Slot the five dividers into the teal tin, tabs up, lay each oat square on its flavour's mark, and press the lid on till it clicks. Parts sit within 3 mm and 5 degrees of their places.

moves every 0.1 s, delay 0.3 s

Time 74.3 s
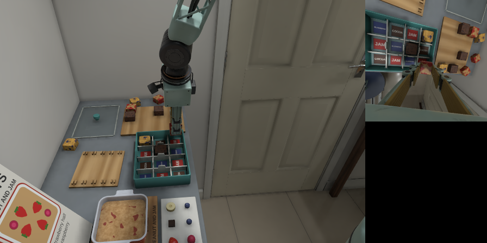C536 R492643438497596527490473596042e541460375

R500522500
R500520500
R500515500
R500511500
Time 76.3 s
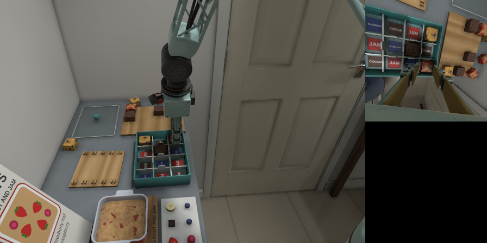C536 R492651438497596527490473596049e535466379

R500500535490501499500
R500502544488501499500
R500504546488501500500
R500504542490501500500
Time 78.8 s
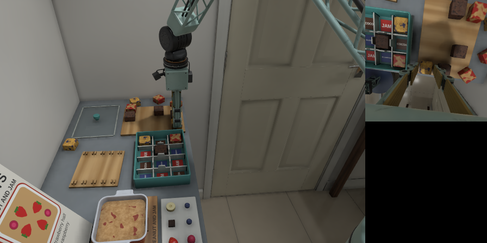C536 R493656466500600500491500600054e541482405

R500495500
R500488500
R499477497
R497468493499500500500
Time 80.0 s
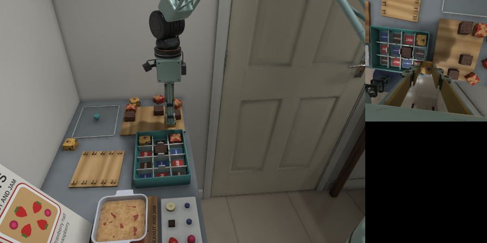C536 R486641448500600494491506599042e540472392

R480502444491499500500
R479502445491499500500
R480501447491500500500
R482502453492500500500
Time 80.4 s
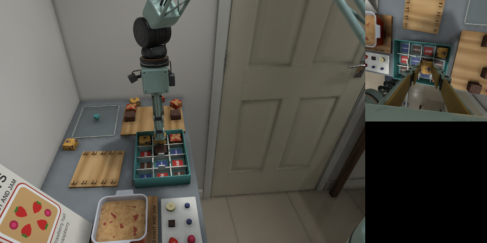C536 R477642425503599485491515598042e534471384

R487502464
R492501476496500501500
R495500486
hold
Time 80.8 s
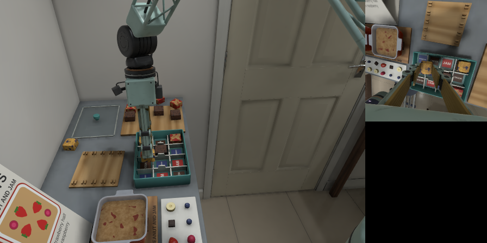C536 R469642404503597476491524597042e527471377

hold
R500500501499500500500
hold
hold
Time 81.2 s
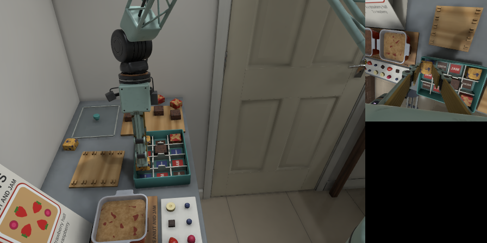C536 R467643396503596473490527596042e526471374

R500506500
R500513500
R500520500
R500522500
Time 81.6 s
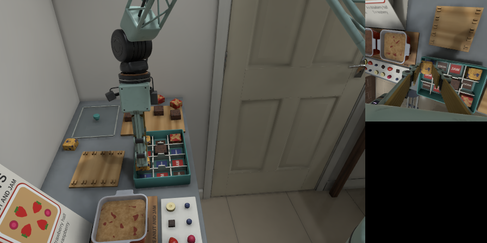C536 R467643397503596473490527596042e525471375

R500519500
R500515500
R501511500
R500509500
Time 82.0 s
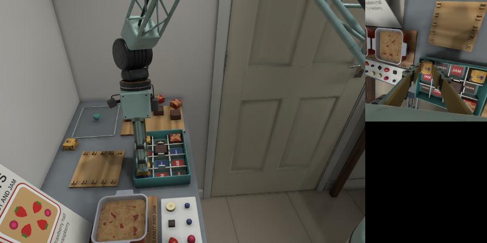C536 R467648397503596472490528596042e522475377

R500505500
hold
hold
R500500500500500500507
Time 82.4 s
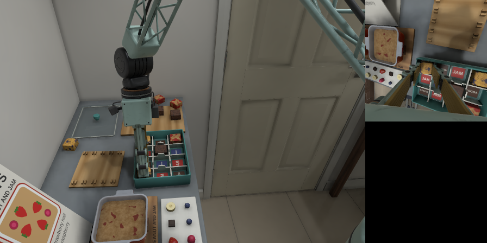C536 R467655397503596472490528596042e520479379

hold
hold
hold
R500499499
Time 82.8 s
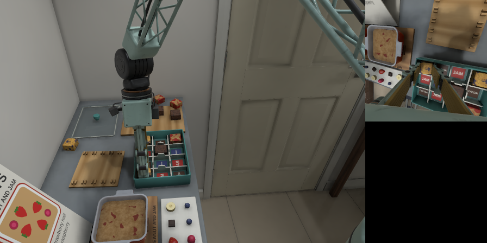C536 R467655397503596473490528596042e520479379

R500491501
R499482504
R498477509501500500500
R496480516
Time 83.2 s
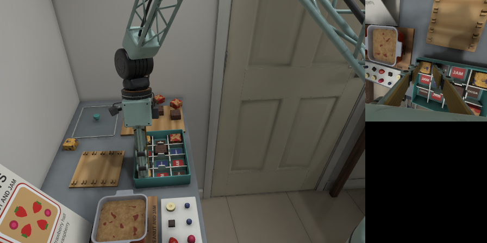C536 R467655397503596473490528596049e520479379

R492487530502501500500
R488494546504501500500
R485500555505501500500
R484503557505502500500
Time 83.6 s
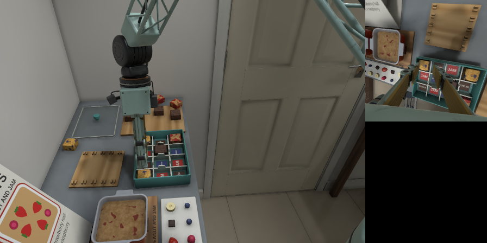C536 R465647402503597474490526596049e523475378

R484503557505502500500
R484502558506502501500
R483502558507502501500
R484503558507502501500
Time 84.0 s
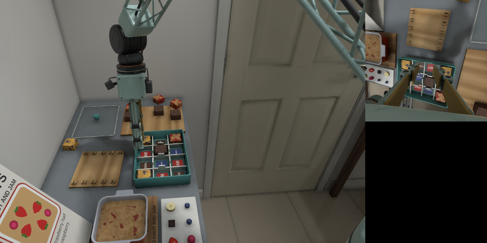C536 R460646421503598478492522597049e523481385

R483503558507501501500
R484503558508501502500
R484503558508502502500
R484503558508502502500
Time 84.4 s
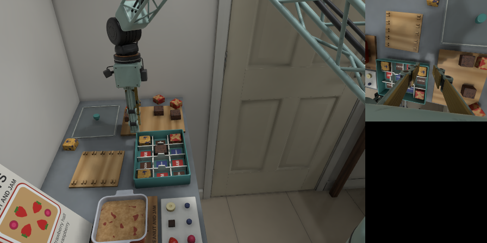C536 R453646448503599485495515599049e521491395

R483503559507502501500
R483503557507501501500
R485503553507501502500
R487503545506501502500
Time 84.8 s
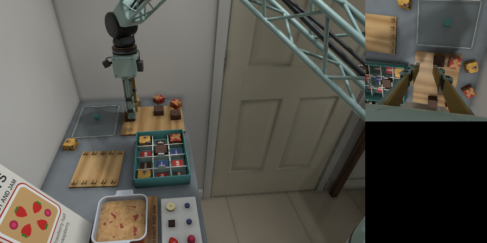C536 R447647471502600492497508600049e519503404

R491502532
R494503521
R497502510
hold
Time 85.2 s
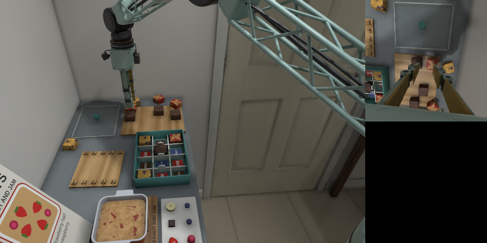C536 R442647490501600497498503600049e516519413

hold
hold
R500504500501500500505
R500509500500499500500
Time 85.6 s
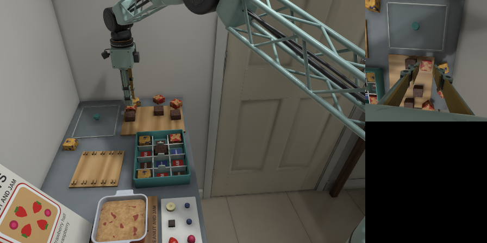C536 R440648495500600499498501600049e516524415

R500515499
R500517500500499500500
R500514500
R499508500
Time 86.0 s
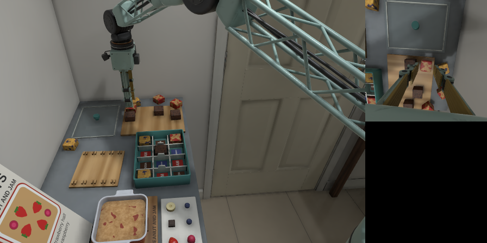C536 R440650495500600500497500600054e516524415

R500503500
hold
hold
hold
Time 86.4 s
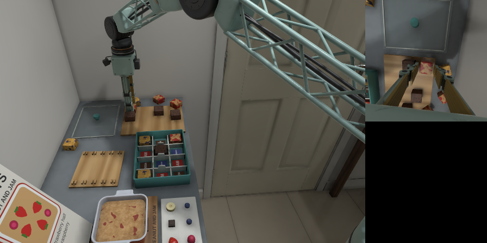C536 R440655495500600500497500600054e515527416

R500500500500499500486
hold
hold
hold
hold
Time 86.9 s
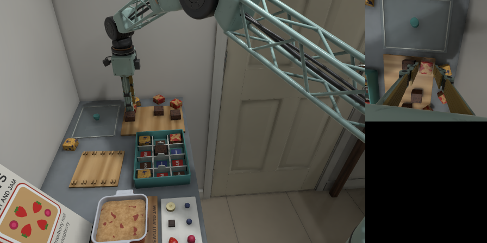C536 R440656495500600500496500600054e515526416

hold
R500499500
R500492500
R500483499
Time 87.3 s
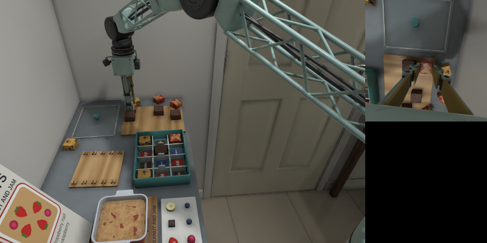C536 R440656495500600500496500600042e515526416

R502472493
R505468485
R510475469
R515487455500499500500
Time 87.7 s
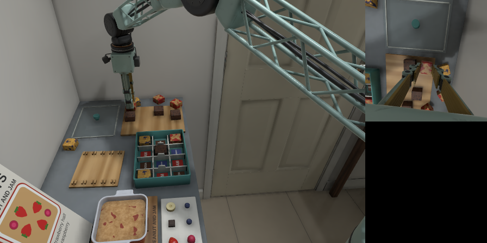C536 R440651495500600500496500600042e515525416

R517496446
R518498444499498499500
R519500445
R519501445498498498500
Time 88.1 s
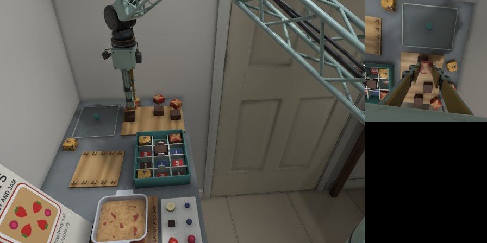C536 R445643481499600501495499600042e519507407

R519501444498498498500
R518501444498498499500
R518501445
R518501446498499498500
